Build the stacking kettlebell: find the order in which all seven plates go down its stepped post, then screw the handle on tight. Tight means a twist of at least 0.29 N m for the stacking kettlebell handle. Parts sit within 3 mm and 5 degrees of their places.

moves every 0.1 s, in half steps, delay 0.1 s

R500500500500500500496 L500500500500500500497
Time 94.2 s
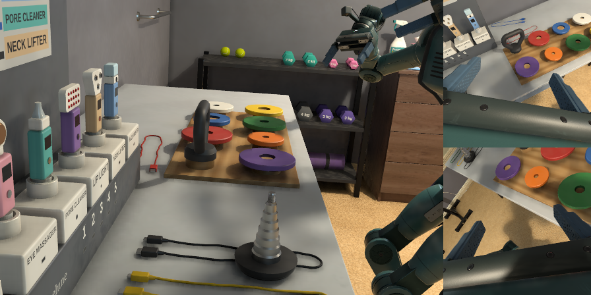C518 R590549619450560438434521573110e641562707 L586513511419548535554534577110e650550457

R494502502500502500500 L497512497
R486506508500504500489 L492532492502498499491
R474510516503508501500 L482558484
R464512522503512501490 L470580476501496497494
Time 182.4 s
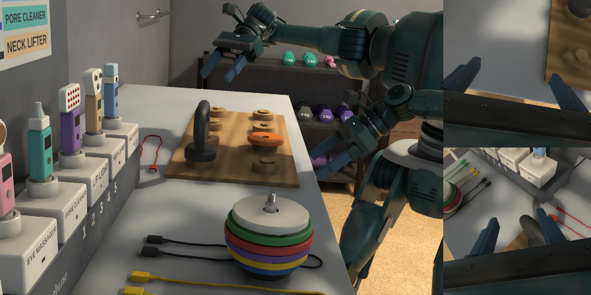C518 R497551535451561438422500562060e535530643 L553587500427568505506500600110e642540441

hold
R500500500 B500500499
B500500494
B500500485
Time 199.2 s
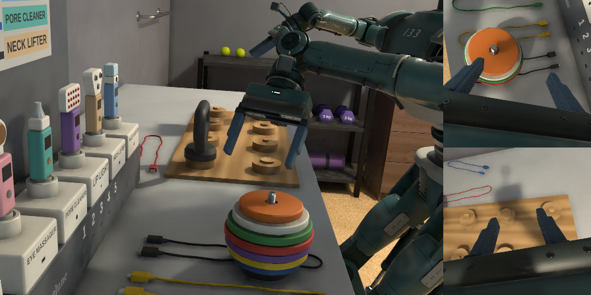C518 R526551650421561495493500600060e630530695 L516567451470578445411497545100e591531434

L469478609521488493496e423478555
L469482609523488492500e431460558
L470484611523488492496e436444564
L471484609521488493500e445448565
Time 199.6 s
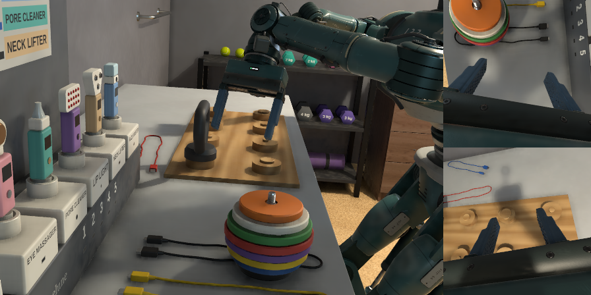C518 R526551650421561495493500600060e630530695 L510563474479587456407496537092e575526446

L470484611522488495496e448458570
L470488611524488494500e447476575
L468490612524488494496e449492579
L469494609523488492500e457498577
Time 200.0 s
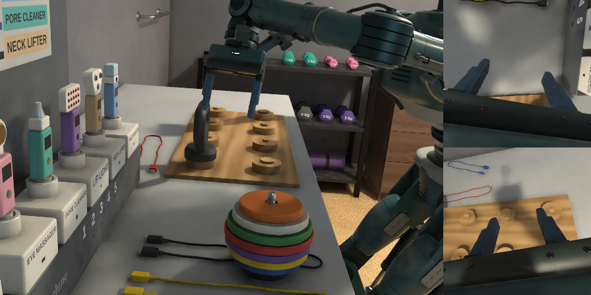C518 R526551650421561495493500600060e630530695 L504559497487594469404496528084e564517461

L470496611523488492495
L470498613522488495500
L470502613522488495496
L471506610522488495500
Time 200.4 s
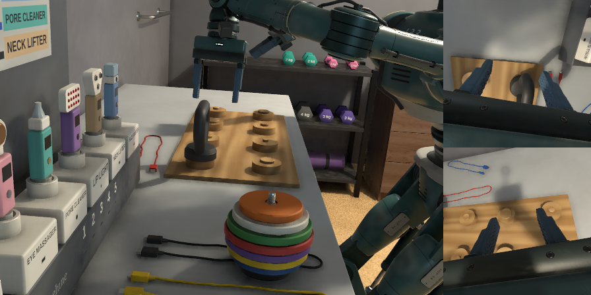C518 R526551650421561495493500600060e630530695 L498558520494598483402497518075e555517478

L474510601521488493500
L479510583517492495500
L485510556512494497500
L493504529
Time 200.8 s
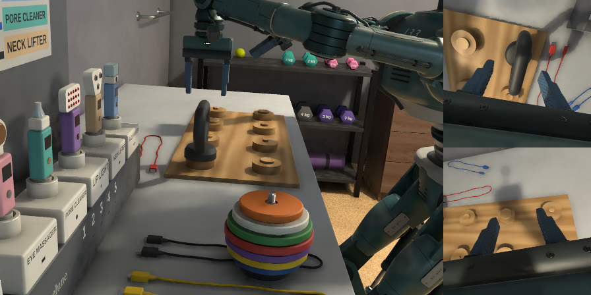C518 R526551650421561495493500600060e630530695 L493560541500600497401501511071e551519497

L497502508503498501503
L499500498501500502500
L499500498500500500497
hold
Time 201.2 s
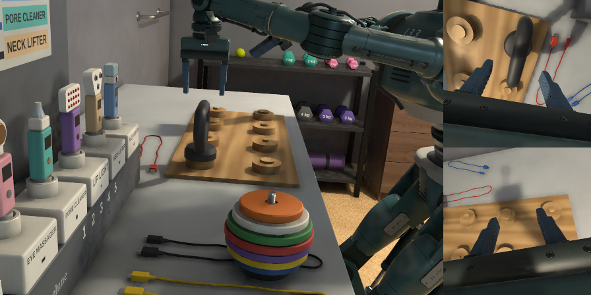C518 R526551650421561494493500600060e630530695 L492561545500600500400500509074e551520500

hold
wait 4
L499500498
hold
hold
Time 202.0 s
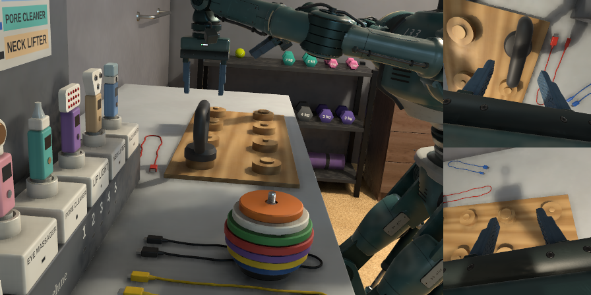C518 R526551650421561494493500600060e630530695 L492561545501600500400501509070e551520500

hold
L500512500499500503495
L500524500499500503482
L500538500
L499544503498500501483
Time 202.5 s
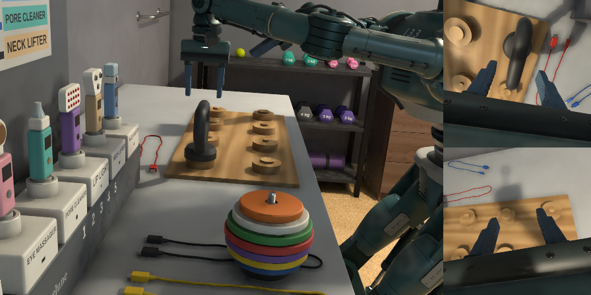C518 R526551650421561494493500600060e630530695 L492563545499600499400500509058e551521499

L499546503
L500542500500498500495
L499532498
L499522498
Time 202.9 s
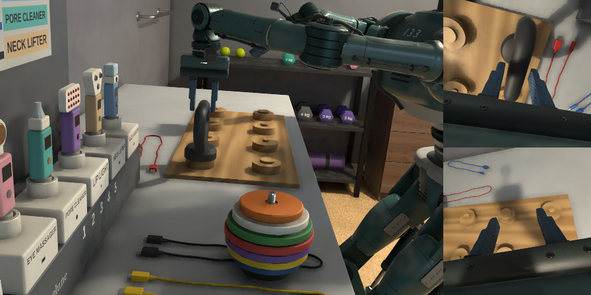C518 R526551650421561494493500600060e630530695 L492572545499600499400499508038e550525498

hold
hold
hold
L500500500500500500477
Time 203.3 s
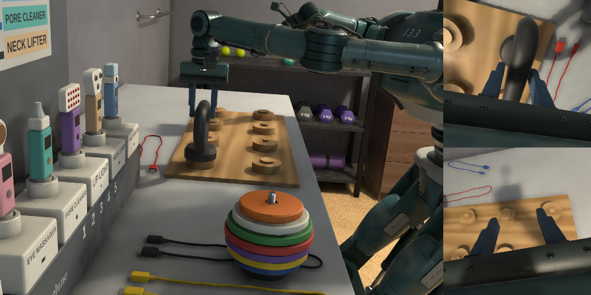C518 R526551650421561494493500600060e630530695 L492575545499600499400499508038e550527498

hold
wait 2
L500496500
L500490500
L501476497
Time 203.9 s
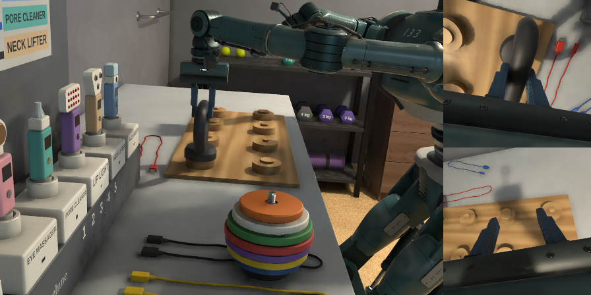C518 R526551650421561494493500600060e630530695 L492575545499600499400500508027e550527498

L502458490
L510444472
L518440446
L523444422
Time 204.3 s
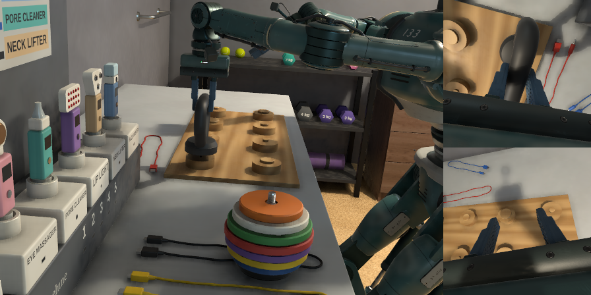C518 R526551650421561494493500600060e630530695 L493569542500600499400500508027e551524495

L526450408
L530456402
L531460400
L531462400
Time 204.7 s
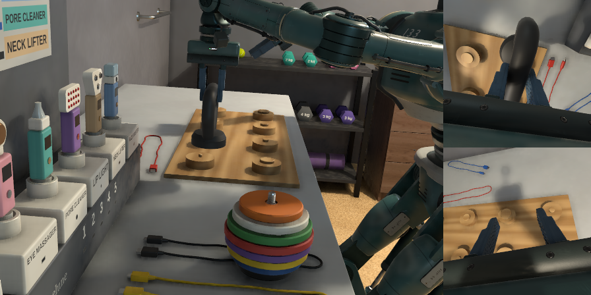C518 R526551650421561494493500600060e630530695 L497560524499600499400499508027e555520478

L530462398
L531462400
L530464398e549484433
L530466398e554476438
